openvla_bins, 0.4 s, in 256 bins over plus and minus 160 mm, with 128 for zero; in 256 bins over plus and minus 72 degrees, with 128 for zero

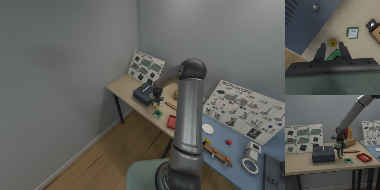R 114 84 896, 0 70 72, 100 -4 4, 37. Head -5 46. Camera 740, 0 -70 -72

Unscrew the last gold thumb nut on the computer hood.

115 82 107 128 146 147 87 128 128
